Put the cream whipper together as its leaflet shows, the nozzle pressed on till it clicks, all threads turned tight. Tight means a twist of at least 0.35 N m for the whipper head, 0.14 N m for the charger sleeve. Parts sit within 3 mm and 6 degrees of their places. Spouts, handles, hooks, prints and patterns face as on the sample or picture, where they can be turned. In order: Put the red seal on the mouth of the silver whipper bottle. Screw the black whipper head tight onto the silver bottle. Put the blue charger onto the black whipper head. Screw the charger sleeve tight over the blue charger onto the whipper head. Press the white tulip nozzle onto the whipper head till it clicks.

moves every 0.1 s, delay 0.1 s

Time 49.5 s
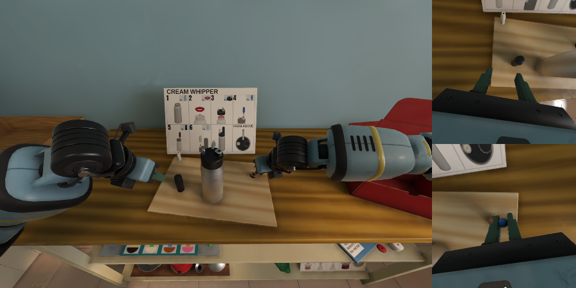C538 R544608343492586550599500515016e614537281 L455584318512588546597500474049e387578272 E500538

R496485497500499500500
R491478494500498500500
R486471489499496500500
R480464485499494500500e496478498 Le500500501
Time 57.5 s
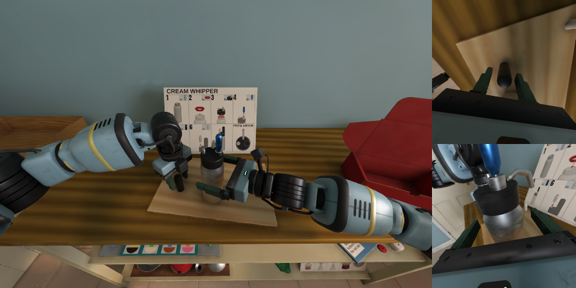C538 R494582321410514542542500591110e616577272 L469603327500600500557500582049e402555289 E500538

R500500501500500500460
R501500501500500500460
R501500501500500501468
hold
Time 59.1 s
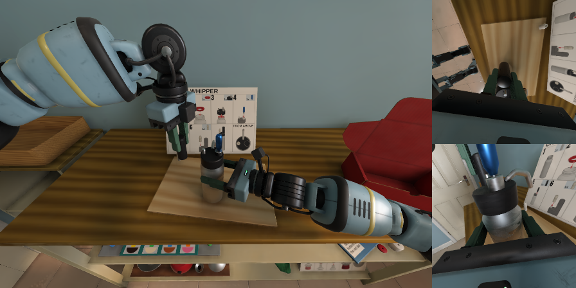C538 R494582321410514542542500591068e616578271 L479557324500600500540500591026e412520289 E500538

L534459495500485500500
L538468495500482500500
L535479495501482500500
L528488496501484500500
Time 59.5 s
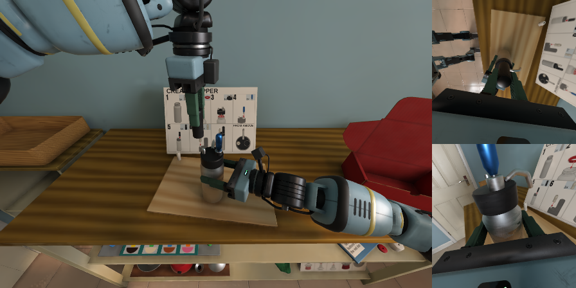C538 R494582321410514542542500591068e616578271 L493538321500600499519501598026e428505286 E500538

L518496497500487500500
L509503499500491500500
L503504500500495500500
hold
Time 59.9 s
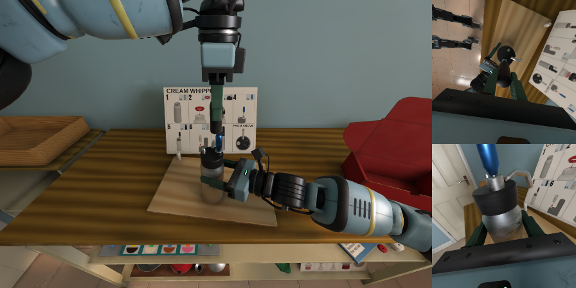C538 R494582321410514542542500591068e616578271 L502536320500600500499500600026e437502285 E500538

hold
L502503501
L503507502501501499500
L503512502
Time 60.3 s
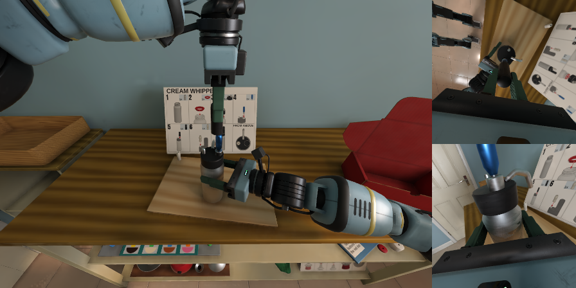C538 R494582321410514542542500591068e616578271 L502536320500600499498501600026e437503285 E500538

L503516501500500500500
L502520501
L501522500
L500520500
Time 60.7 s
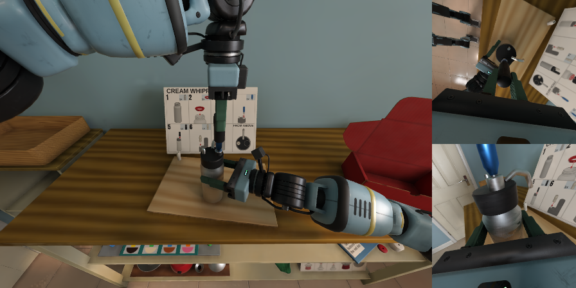C538 R494582321410514542542500591068e616578271 L504543320500600500498500600026e436506287 E500538

L500517500
L500514500
L500510500
L500506500
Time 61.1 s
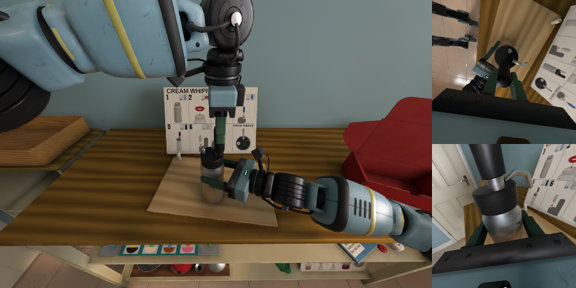C538 R494582321410514542542500591068e616578271 L504551320500600500498500600026e435509289 E500538

L500504500
hold
hold
L501503500500504500500
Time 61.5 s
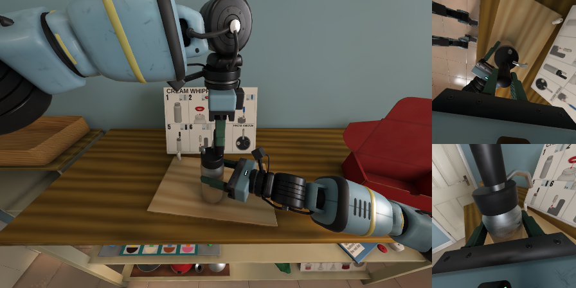C538 R494582321410513542542500591068e616578271 L504552320500600500498500600026e434510289 E500538

L501502500500512500500
L501501500500522500500
L500501500500531500500
L500501500500537500500
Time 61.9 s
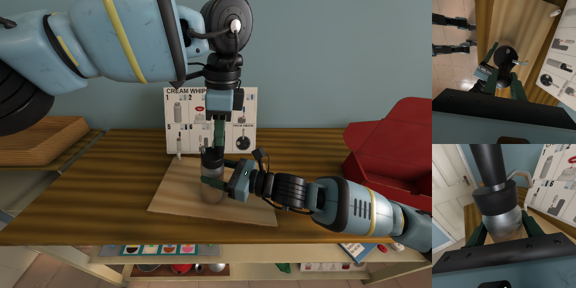C538 R494582321410513542542500591068e616578271 L504552320500600500516500599026e435510289 E500538

L500501500500539500500
L501500500500540500500
L501501501500540500500
L501501501500539500500
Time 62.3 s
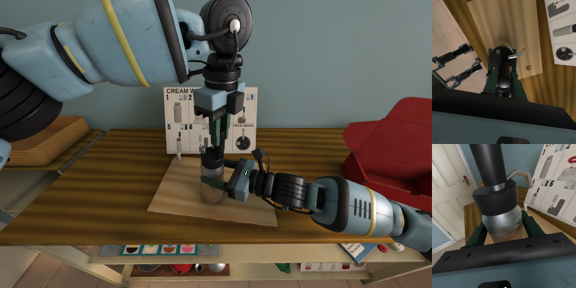C538 R494582321410513542542500591068e616578271 L504552320500600500567500574026e434513291 E500538

L500500500500539500500
L500501500500539499500
L501501500500539499500
L501500501500539500500
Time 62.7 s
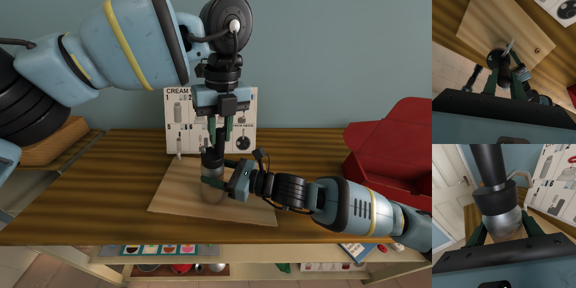C538 R494582321410513542542500591068e616578271 L503552320500600500597500523026e435516292 E500538

L501500501500538500500
L500501501500538499500
R499501499500500499500 L500501500500539499500
L500501500500539500500
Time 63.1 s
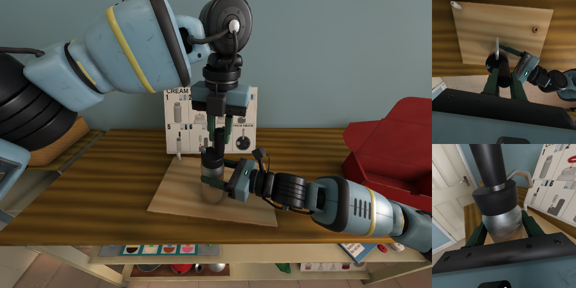C538 R494582321410513542542500591068e616578271 L503553320500600500594500466026e435519293 E500538

L501501500500539500500
L501501500500538500500
L500501500500538500500
L500501500500539499500
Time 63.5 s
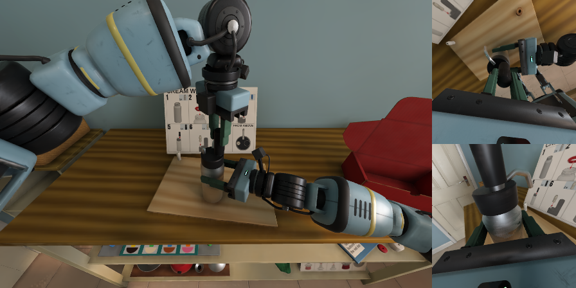C538 R494582321410513542542500591068e616578271 L503553320500600500558500419026e435521294 E500538

L500501500499539500500
L501501500499538500500
L501501500500539500500
L500501500500539500500
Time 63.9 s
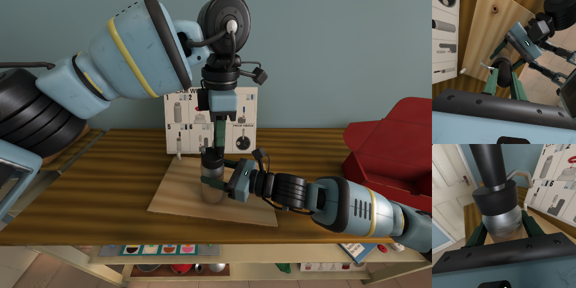C538 R494582321410513542542500591068e616578271 L503553320500600500503500400026e435523294 E500538

L500501501499538499500
L500501501499538499500
L500501500500539500500
L500501500500539500500
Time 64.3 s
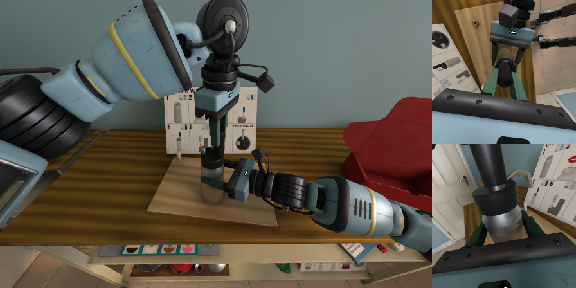C538 R494582321410514542542500591068e616578271 L503553321501600500447500415026e435525295 E500538

L500501500500538500500
L500502500500539500500
L500501500500539499500
L500501500500539499500
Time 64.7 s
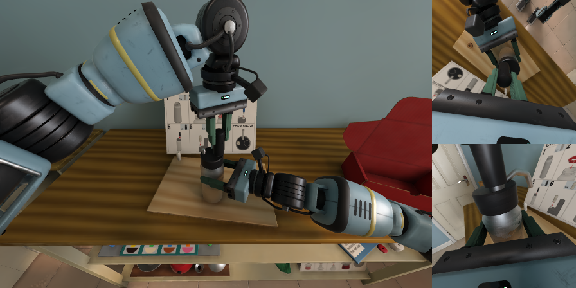C538 R494582321410514542542500591068e616578271 L503553320501600500408501460026e436527295 E500538

L500501500500538500500
L500501500500538500500
L500501500499539500500
L499501500499539500500
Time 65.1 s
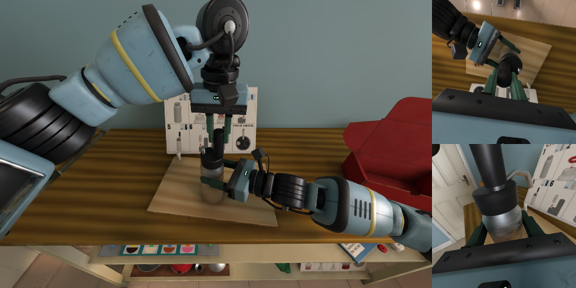C538 R494582321410514542542499591068e616578271 L503553320501600500402501518026e436528295 E500538

L499501500500538500500
L499501500500538500500
R501500501 L500501501500538500500
L500501501500527500500
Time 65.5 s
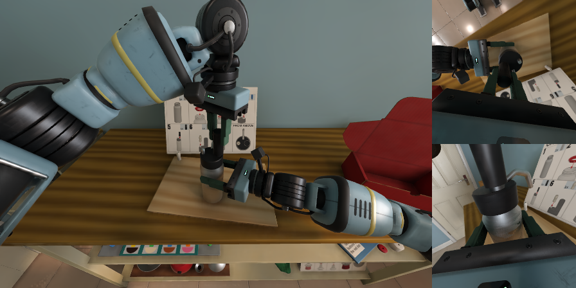C538 R494582321410514542542499591068e616578271 L503553320501600499428501570026e436529296 E500538

L499501500500511500500
L499501500
hold
L499501500500500500513
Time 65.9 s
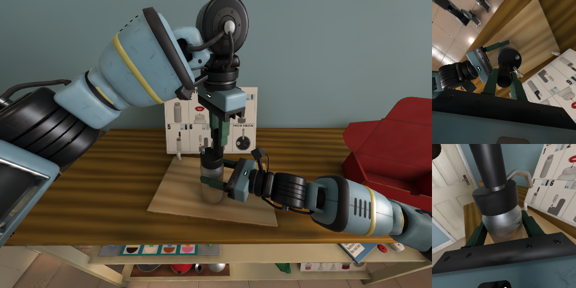C538 R494582321410514542542500591068e616578271 L503553321501600499447501585026e437529296 E500538

hold
hold
hold
hold
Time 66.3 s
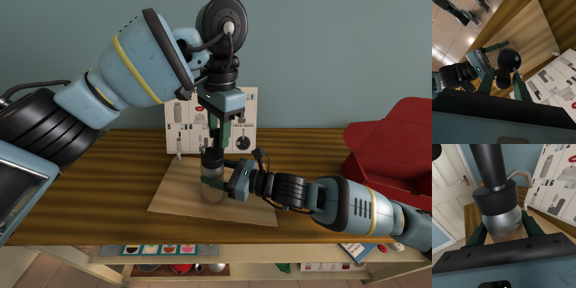C538 R494582321410514542542500591068e616578271 L503553320501600499448501585039e437530296 E500538

L501500501500495500500e499495499
L500500501500488500500e497489498
Re500499500 L500500500500473500500e493476494
L499500500500456500500e493474493
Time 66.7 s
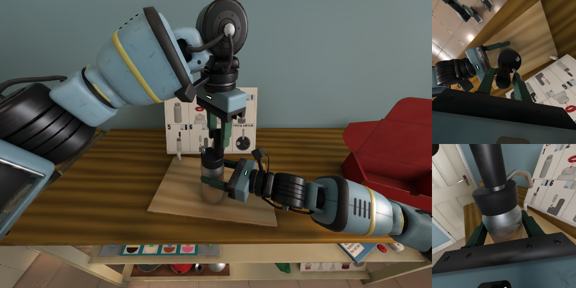C538 R494583321410514542542500591068e616578271 L503554321501600499436501577039e436528295 E500538

L499500500500447500500
L500500500500444500500
L500501500500444500500
L499500500501444500500
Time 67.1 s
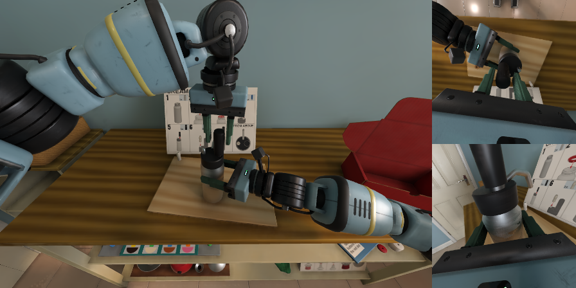C538 R494582321410514542542500591068e616577271 L503554321501600499400501507039e434520293 E500538

L499500500501445501500e499489496
L500499500500445500500
L500500500500444500500
L499500500501444500500
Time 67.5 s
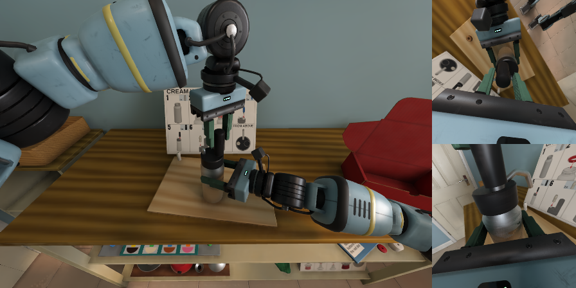C538 R494583321410514542542500591068e616578271 L502554321500600500428500430039e434517292 E500538

L500500500501445500500
L500500500501444499500e499489495
L500500500501444499500
L499499500501445500500
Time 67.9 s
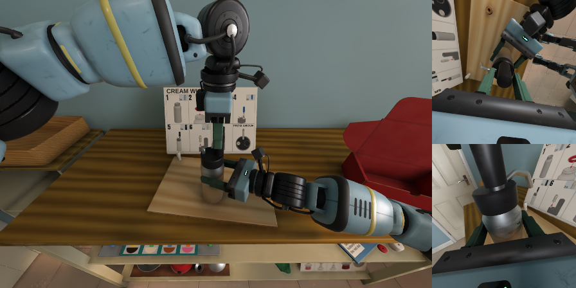C538 R494582321410514542542500591068e616577271 L502553321500600500506500400039e433512290 E500538

L500500500500445500500
L500501500500444499500
L500500500501445500500e501488494
L500499500501445500500
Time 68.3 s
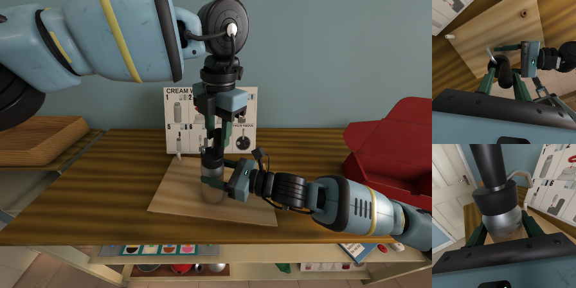C538 R494582321410514542542500591068e616577271 L502553321500600500579500438039e433509288 E500538

L500500500501444500500
L499501500500444500500e502488493
L500500500501445500500
L500499500501445500500
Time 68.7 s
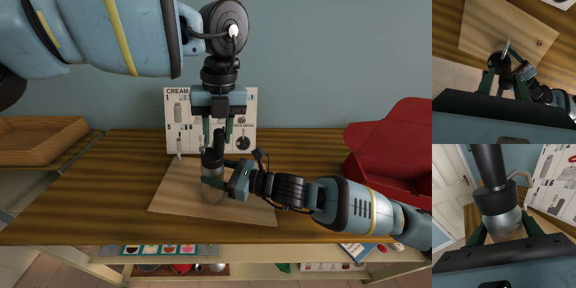C538 R494582321410514542542500591068e616577271 L502554321500600500598500518039e434503285 E500538

L500500500501445499500
L500500500501444499500
L500500500500444500500e507486490
L500500500500445500500
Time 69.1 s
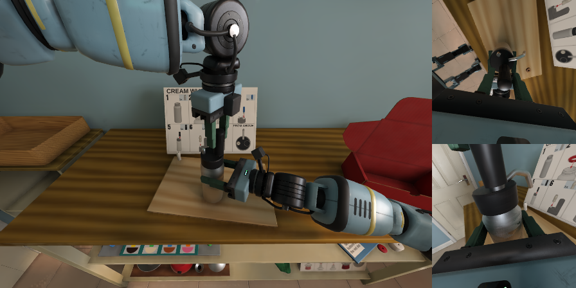C538 R494582321410514542542500591068e616577271 L502554321500600500551500586039e436498282 E500538

L500500500501445500500
L499500500501445500500
L499499500500461500500
L500500500500484500500
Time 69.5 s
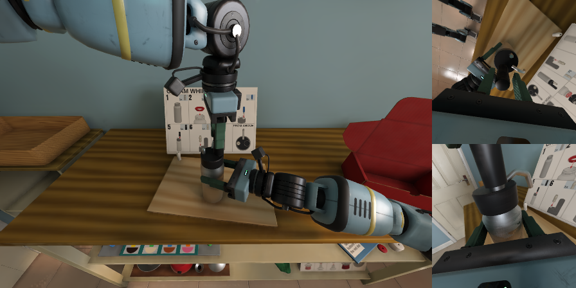C538 R494582321410514542542500591068e616577271 L502553321500600500473500596039e439492278 E500538

hold
hold
L500500500500500500482
hold
hold
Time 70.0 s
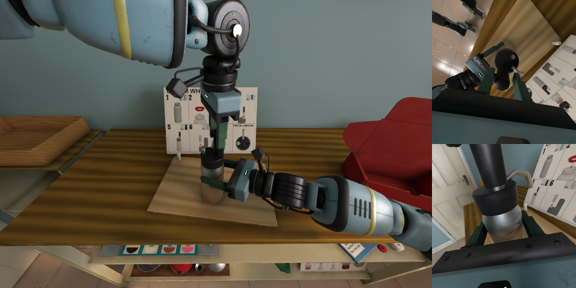C538 R494582321410514542542500591068e616577271 L502553321500600500466500594038e440491277 E500538

hold
hold
L499500501500506500500
L500500500500514500500
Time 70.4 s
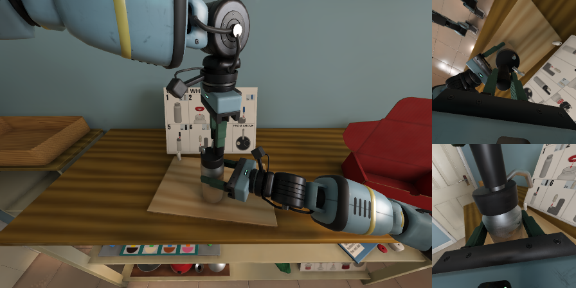C538 R494582321410514542542500591068e616577272 L503553320500600500466500594026e440491277 E500538

L500500500500524500500
L500500500500534500500
L500500500499539500500
L500500500499539500500
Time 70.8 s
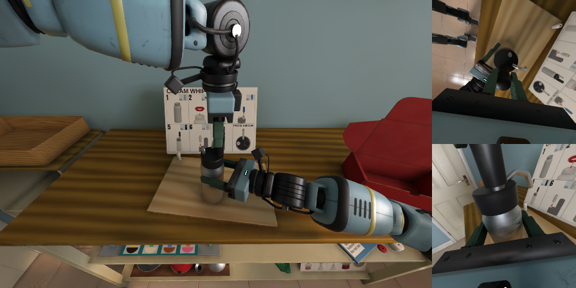C538 R494582321410514542542500591068e616577271 L503553320500600500501500600026e438494279 E500538

L500500499499539500500
L500500499499540501500
L500500499499540501500
L500500499499539501500
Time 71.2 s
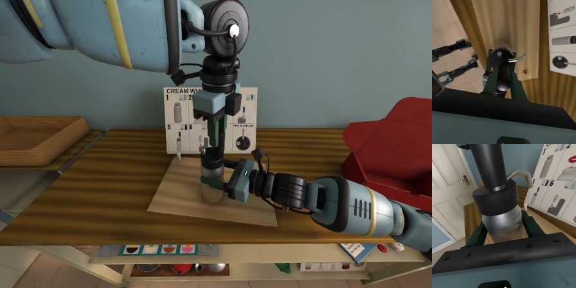C538 R494582321410514542542500591068e616578271 L503554321500600501558499582026e436498282 E500538

L499500499499539501500
L500500499499540501500
L500499499499540501500
L499499499499540501500
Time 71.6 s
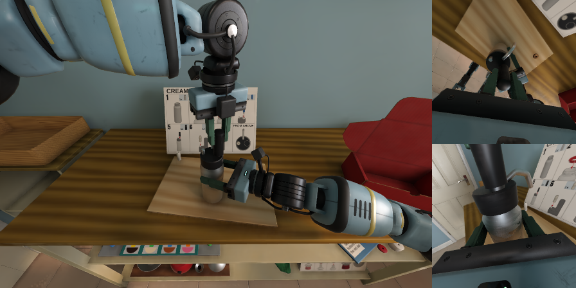C538 R494582321410514542542499591068e616578271 L503554321501600501594498534026e434503285 E500538

L499499499499540501500
L499499499499540501500
L499499500499539501500
L499499500499539500500
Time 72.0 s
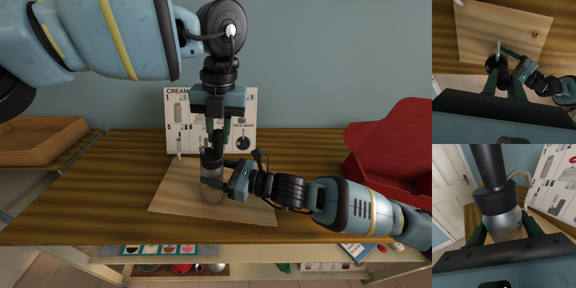C538 R494582321410514542542499591068e616577271 L503554321502600501597498474026e433507287 E500538

L499499499499540500500
L499499499499540500500
L500499500499540501500
L500499500499539501500
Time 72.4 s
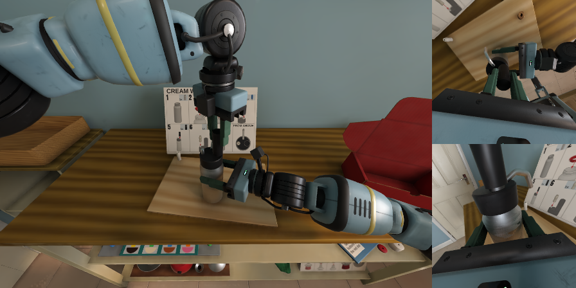C538 R494582321410515542542499591068e616577272 L503554321503600500565497424026e432511290 E500538

L499499500499539500500
L498499500499540500500
L499499500499540500500
L499499500499539500500
